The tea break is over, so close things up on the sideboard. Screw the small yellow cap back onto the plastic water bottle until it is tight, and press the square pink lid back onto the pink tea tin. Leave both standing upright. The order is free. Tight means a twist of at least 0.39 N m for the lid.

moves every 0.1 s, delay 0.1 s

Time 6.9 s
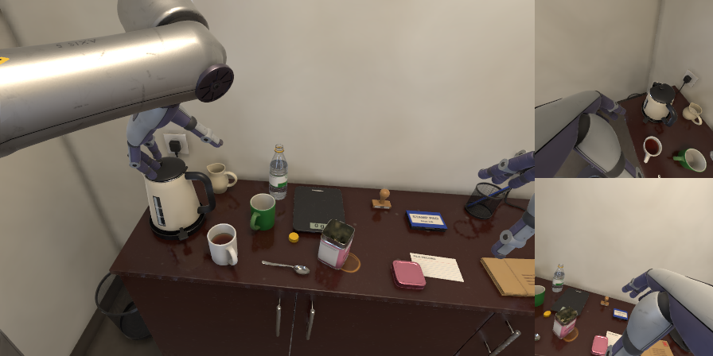C539 R584574326483593533533474591106t516488636i528615637m506616638r482616634 L465574361533588534594466496106t517512636i528385637m505384638r482384634

hold
Rm500498500
Rm500480500r501490502
Rm500458495r504459498
Rm500437476r506432479
Rm500443462r505434459
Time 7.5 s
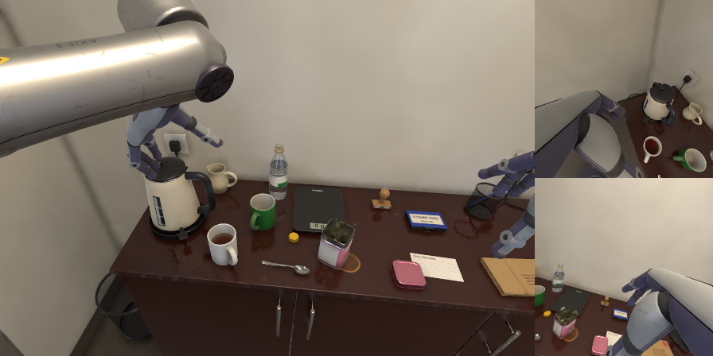C539 R584574326483593533533474591094t516488636i528615637m505582636r485586635 L465574361533588534594466496106t517512636i528385637m506384638r482384634

Rm500467468r503462465
Rr501485476
Rr500495488
Ri500499500r500497493 Li500501500r500501500
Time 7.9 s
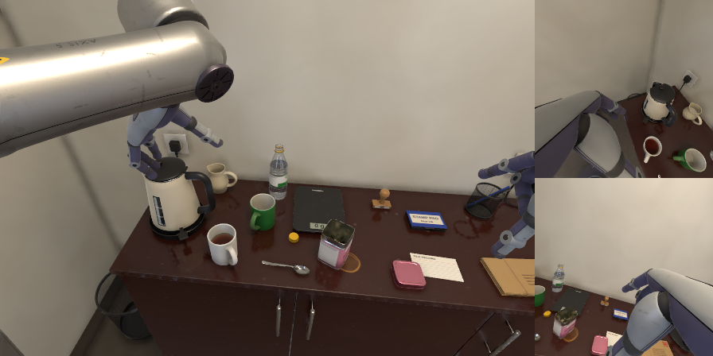C539 R584574326483593533533474591072t517488636i528615637m505537600r489534595 L465574361533588534594466496106t517512636i528385637m505384638r482384634

R496504505500499500500t500506501i499494501 L501503504500502498500t500494501i499506501m500506500r501506500
R490509512499497499500t500511501i499489501 L503507511499504495500t500490501i499507501m500511500r501511500
R484516521498494498500t500513501i499487501 L506513519498506492500t500493501i499506500m500505500r500505500
R479520528498492497500t500512500i499489500 L508518526499509489500t500496500i500504500m500505500r500505500
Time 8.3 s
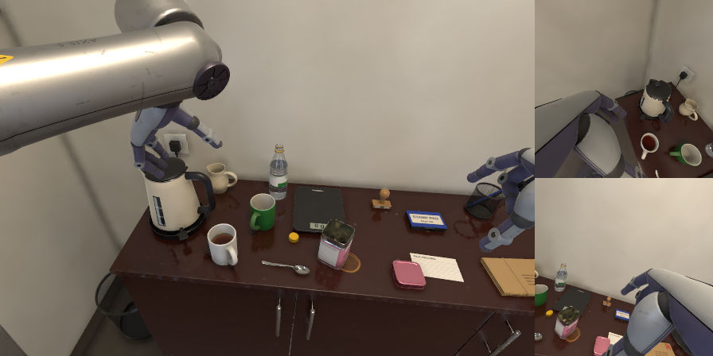C539 R581577329483593531530475592059t517496637i527606639m506537599r489531589 L466576364539586532592461493096t517504637i528392638m506392638r483392634

R475524533498491497500t500511500i499490500 L509521531500512487500t500497500i500501500m500501500
R473526535498491497500t500511500i499490500 L511523534501513487500t500488501i500505501m500505500
R472527536498491496500t500512500i499490500 L513525536504513488500t500497500i500503500m500501500
R472527536498490496500t500510500i499490500 L513526537506513488500t500503500i500501500
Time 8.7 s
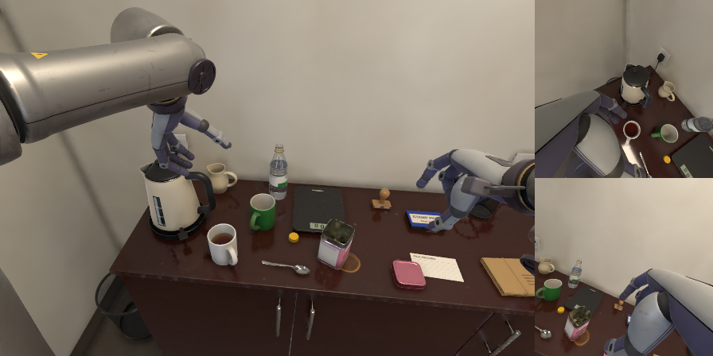C539 R570588343484595525516477596037t517511637i526592639m506537599r489531589 L471585377559577523580445477084t517496638i527396639m505396638r483395634

R472527535497490497500t500502500i500498500m500499499r500500499 L513527537508513488500t500506499
R472528536497490497500t501513498i499486497m500498496r500499496 L514528538510513489500
R473529535498490497500t500502500i500496500m500500499r500500499 L514528538512512491500
R474531534498490497500i500498500r500500501 L515528540513511492500
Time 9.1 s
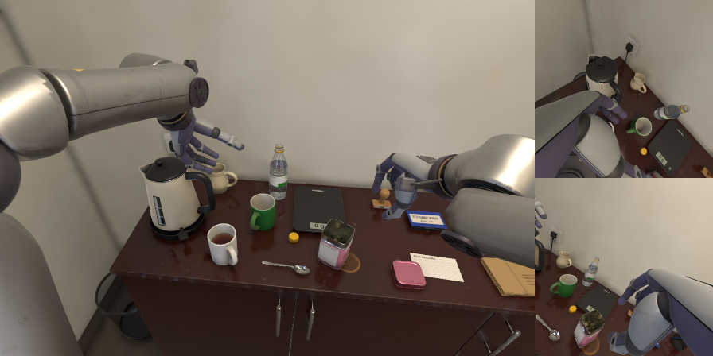C539 R558600358486597518500481598019t517522636i525580637m505536597r489530586 L478596394576563518563437455089t517501637i527396638m505395638r483395634

R475533532498490497500t499497501i500503501m500501502 L516528540515510493500
R476534531498491497500 L516529540517508494500
R478536530498491496500i500501500 L517529539518506496500
R478537529498490496500 L517528539519504498500
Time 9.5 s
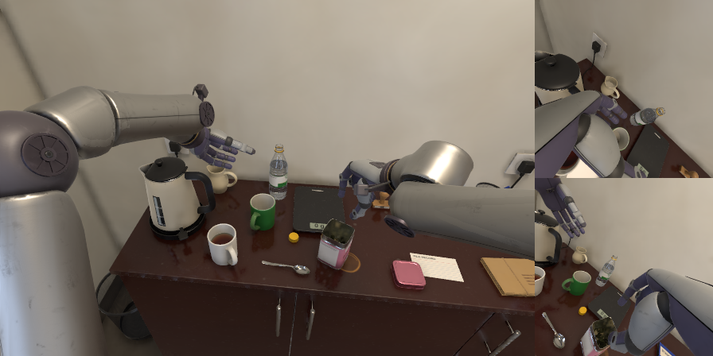C539 R547616372488598513485486598023t516520637i525581638m506537599r489530588 L485608411584551520550444434090t517502637i527396638m506395638r483395634

R478538529498490497500 L517528538519503500500
R478538529497490497500 L516528537519501502500
R478538529497490497500 L517526535519500504500
R477538528498490497500 L516526534519498505500
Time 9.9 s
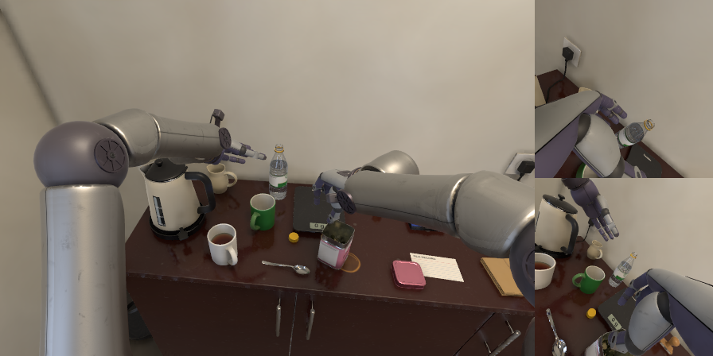C539 R537633384492599507470491595023t516520637i525582638m505537599r489530588 L492620428584545530548466419090t517502637i527396638m506395638r483395634

R478539527498490496500 L515528532518496507500
R478539527498490496500 L514531528516494509500
R480541526498490496500 L512532521513495508500
R482543524498490497500 L509532514508496506500
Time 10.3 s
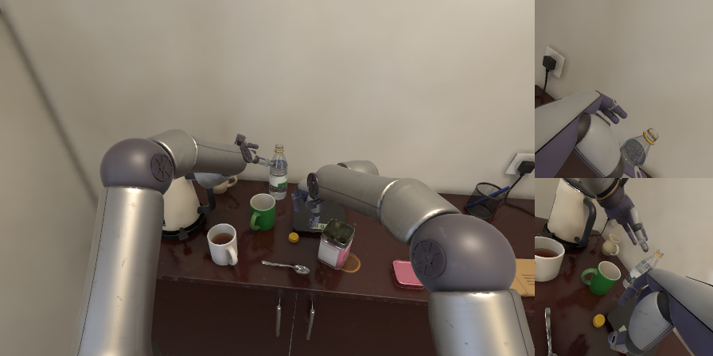C539 R528650395497600502456496589023t516520637i525582638m506537599r489530588 L498633442576545546555493417090t517502637i527396638m506395638r483395634

R487542518499492498500 L505528507504498503500
R492538511500496498500 L502522503
R497529505500499499500 L500513501
R499521503 L500505500
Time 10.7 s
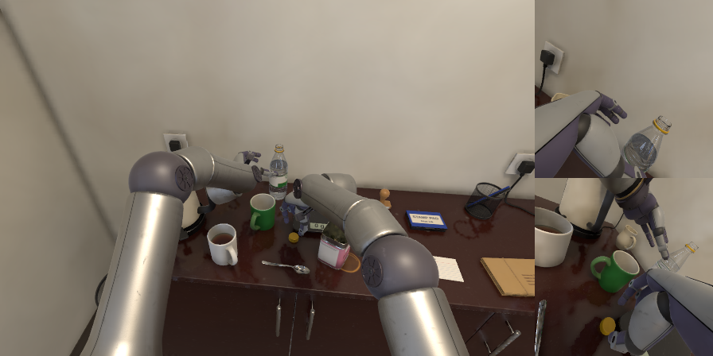C539 R523668401500600500447500585023t516520637i525582638m506537599r489530588 L499644445573545550557500418090t517502637i527396638m505395638r483395634

R500512501
R500505500
hold
hold
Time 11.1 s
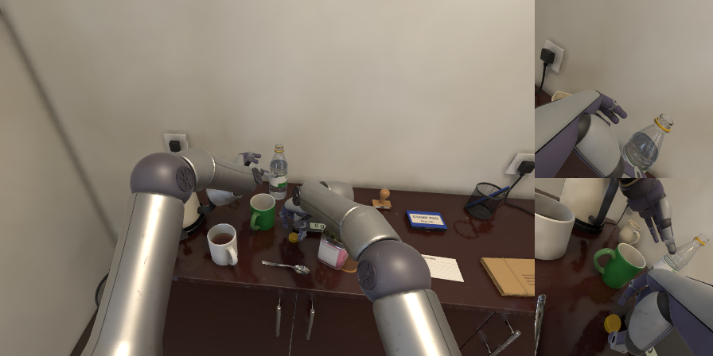C539 R523672402500600500447500585023t516520637i525582638m505537599r489530588 L499644445573545551557500418090t517502637i527396638m505395638r483395634

L501500500
R501502501 L503503502
R502505502 L507506504
R502509503 L510508506
R502511502 L512509508
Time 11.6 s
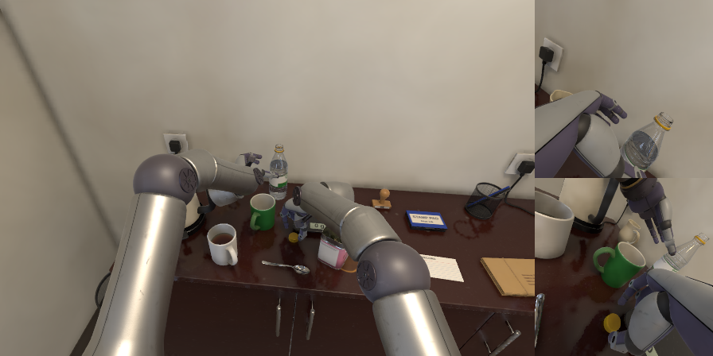C539 R523673402500600500447500585023t516520637i525582638m506537599r489530588 L501646446573545550557500418090t517502637i527396638m505395638r483395634

R501511501 L514510509
R501509501 L515509509t500496500i500501500m500503500r500503500
R500507501 L513508509t500494500i500503500m500505500r500505500
R500505500 L510507508m500505500r500505500
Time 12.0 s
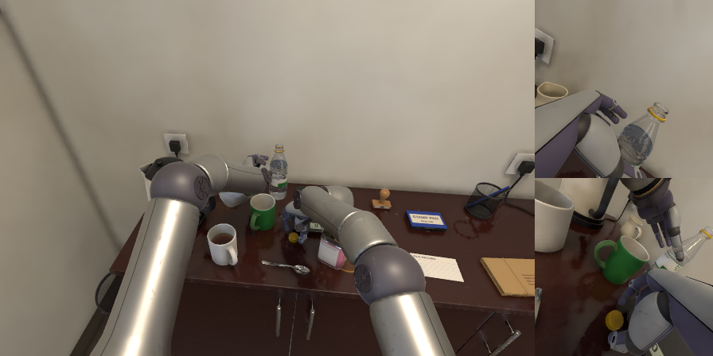C539 R524678403500600500447500585023t516520637i525582638m506537599r489530588 L507649449574545550557500418088t517501637i527396638m506396638r483396634

L508505505i500503500
R501501500 L506503503i500503500m500502500
L503502502t500496501i500500499m500501500
Lt499500500i500502500
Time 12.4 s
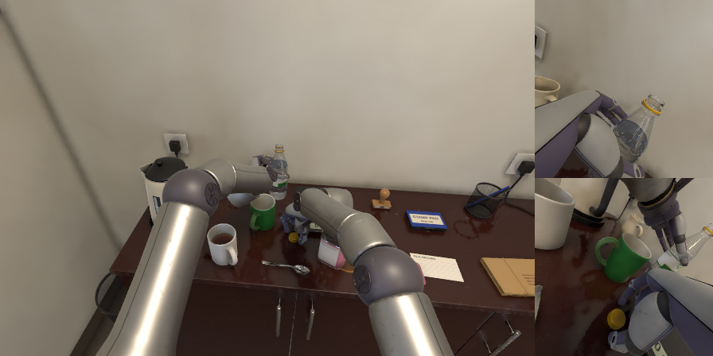C539 R524679403500600500447500585023t516520637i525582638m506537599r489530588 L510652452574545550557500418079t517496637i527400638m505401638r484400634

Rt500500499 Lt500501500
Rt500504500i500497500 Lt500499500i500503500m500503500r500503500
Rt500506500i499495500 Lt500496500i500504500m500505500r500505500
Rt500505500i499495500 Li500504500m500505500r500505500
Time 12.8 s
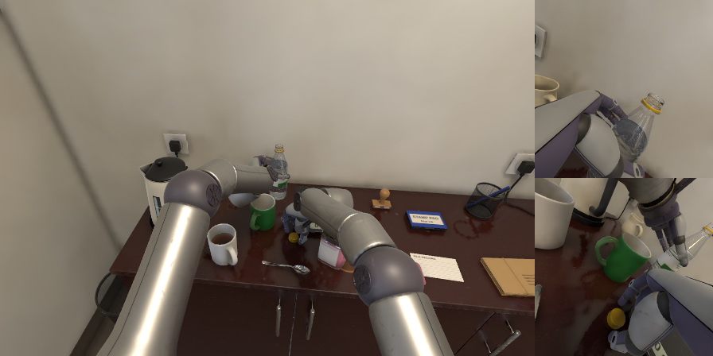C539 R524679403500600500447500585021t516521637i525580638m505537599r489530588 L511652452574545550557500418075t516494637i527403638m506403638r484402634

Rt500505500i499495500 Lt500496500i500505500m500505500r500505500
Rt500505500i499495500 Lt500496500i500504500m500505500r500505500
Rt500505500i500495500 Lt500496500i500504500m500505500r500505500
Rt500505500i500495500 Lt500496500i500505500m500505500r500505500
